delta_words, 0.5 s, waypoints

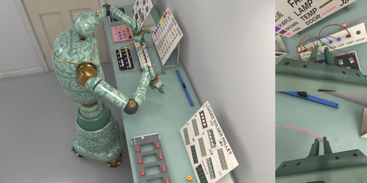R 104 1336 1243, 44 90 -2, 51 -26 -82, 15. L -18 1277 1739, 26 94 24, -40 33 -86, 22. Base. Camera 1448, -4 73 68, 100 5 0

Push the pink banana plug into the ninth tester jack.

R left 3 up 13 tipaway 10 cw 8 tipright 7 close 15 L right 0 tipaway 0 B500500500
